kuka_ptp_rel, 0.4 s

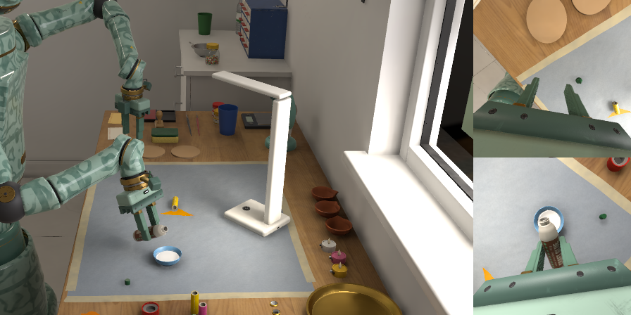R joints 40 47 -28 105 77 -121 -71, 534 -381 65, 28 -22 -93, -64 -77 -1, 29. L joints 124 26 -127 109 121 -69 138, 468 126 120, -1 1 -100, 71 -70 -1, 50. Torso joints 244. Camera 561 -1708 880, 12 90 -42, 99 -11 5

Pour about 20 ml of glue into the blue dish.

R: PTP_REL {A1 -4.06, A2 0.61, A3 -1.55, A4 7.12, A5 -17.81, A6 4.54, A7 1.48}
R: GRIP(22.9)
L: PTP_REL {A1 -0.11, A2 -0.03, A3 -0.01, A4 -0.10, A5 -0.03, A6 0.02, A7 -0.06}
